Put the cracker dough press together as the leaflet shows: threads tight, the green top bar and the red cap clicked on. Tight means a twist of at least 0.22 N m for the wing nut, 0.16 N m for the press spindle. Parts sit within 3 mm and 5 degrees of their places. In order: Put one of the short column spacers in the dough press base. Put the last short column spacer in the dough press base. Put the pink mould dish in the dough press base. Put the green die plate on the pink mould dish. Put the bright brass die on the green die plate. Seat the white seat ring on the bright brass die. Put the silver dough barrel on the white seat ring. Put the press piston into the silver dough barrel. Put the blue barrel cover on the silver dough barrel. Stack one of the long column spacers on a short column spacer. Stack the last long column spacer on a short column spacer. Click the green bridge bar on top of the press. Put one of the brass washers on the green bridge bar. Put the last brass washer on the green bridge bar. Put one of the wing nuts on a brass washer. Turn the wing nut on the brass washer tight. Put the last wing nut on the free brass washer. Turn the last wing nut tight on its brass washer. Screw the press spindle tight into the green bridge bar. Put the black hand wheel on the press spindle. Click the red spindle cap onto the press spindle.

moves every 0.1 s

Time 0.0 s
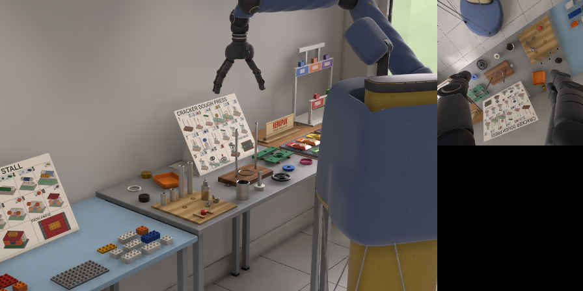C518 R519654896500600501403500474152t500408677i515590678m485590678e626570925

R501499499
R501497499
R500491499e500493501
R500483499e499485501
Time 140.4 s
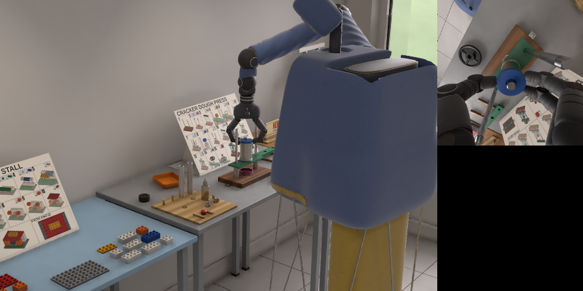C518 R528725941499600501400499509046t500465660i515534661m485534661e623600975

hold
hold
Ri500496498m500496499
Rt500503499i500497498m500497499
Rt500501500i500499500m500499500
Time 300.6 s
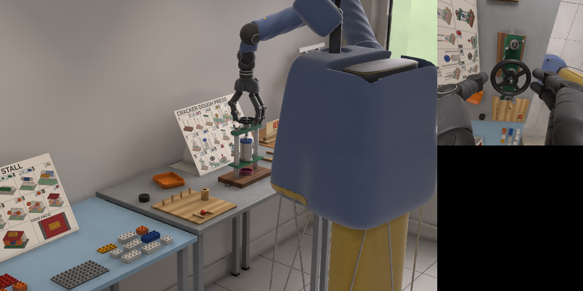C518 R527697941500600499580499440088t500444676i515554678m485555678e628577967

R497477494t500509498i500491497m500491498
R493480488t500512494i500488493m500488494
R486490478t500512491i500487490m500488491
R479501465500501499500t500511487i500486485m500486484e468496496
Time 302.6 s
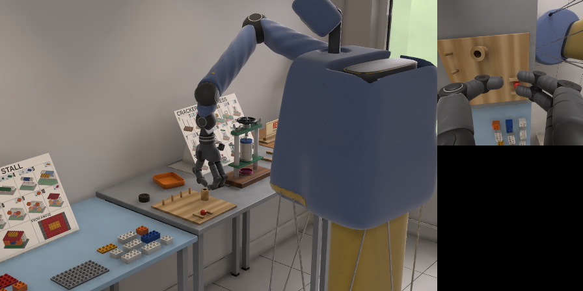C518 R489743853503600497566495425022t500477658i515522660m485522660e536607937

R487523464
R491516475500502501500i500501500m500501500
R495508486
R499502494
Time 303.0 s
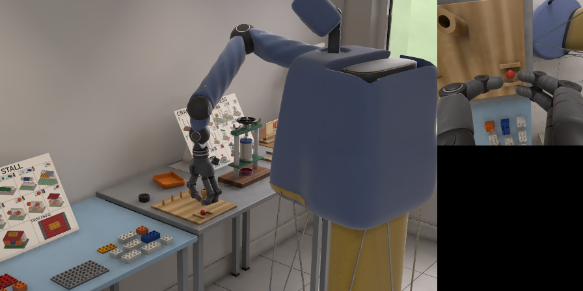C518 R485750841503600497564495423023t500476659i515522660m485522660e526614929

R500500498
hold
hold
hold
hold
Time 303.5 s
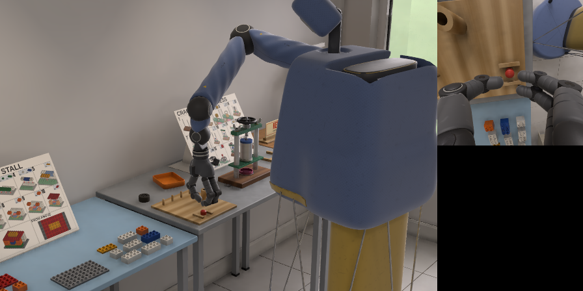C518 R484751841503600496564495424024t500476659i515523660m485523660e526615929

R501499500
hold
hold
R500500499t500499500
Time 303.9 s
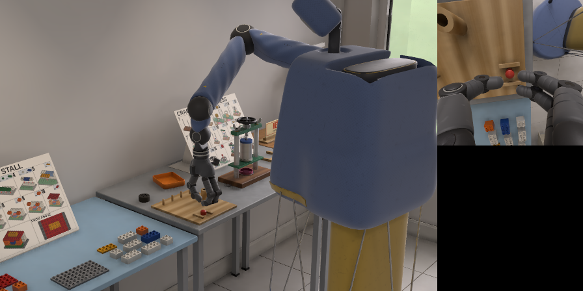C518 R485751841503600496564495424024t500476659i515523660m485523660e526615929

R500501499500498500500t500491500i500508500m500508500
R501503498500495500500
R502506498500493500500i500507500m500507500
R503508497500491500500t500498500
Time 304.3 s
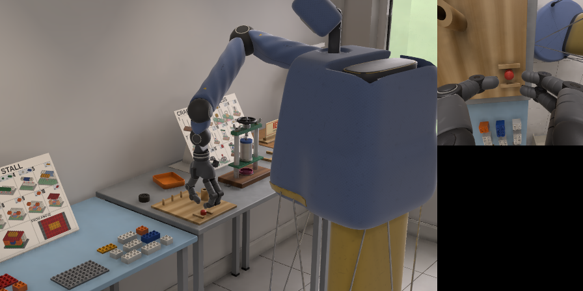C518 R485753841503600496570495429040t500468659i515530660m485530660e525616929

R503510497500491500500
R502511497501493500500
R501511498501496500500
R501511499500498500500
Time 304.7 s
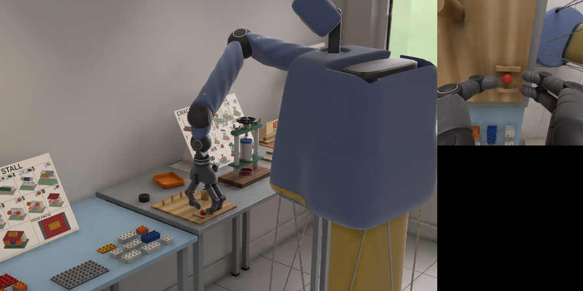C518 R486758840504600498576496436041t500467659i515531660m485531660e523618927

R501510499
R501507499t500502500
R501503497t500504499i500498499m500498499e499501499
R502500496t500505500i500497500m500497500
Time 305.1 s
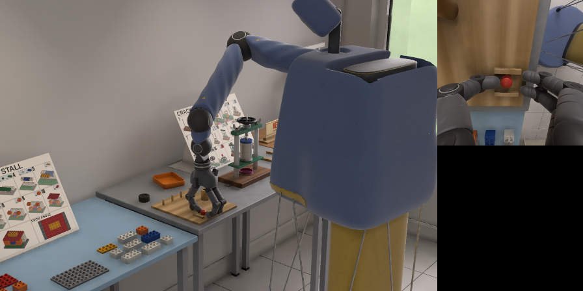C518 R486761839504600497577495436037t500470658i515530660m485530660e523621926

R502499495i500495500m500495500
R502499495t500499500i500499500m500499500
R503499495t500502499i500498499m500498499
R503499495t500503500i500495500m500495500
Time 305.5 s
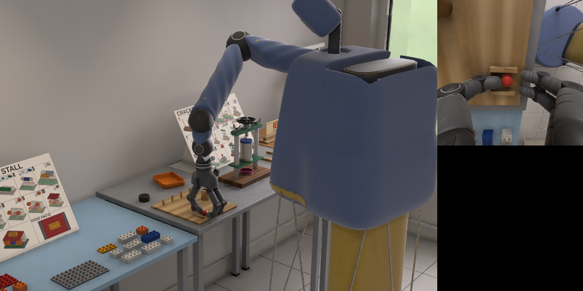C518 R487761838504600497577495436032t500472658i515527659m485527659e522621926

R502499496m500496500
R501499497t500503501m500496501
R501500498t500503500i500495500m500496500
Rt500503500i500495500m500495500
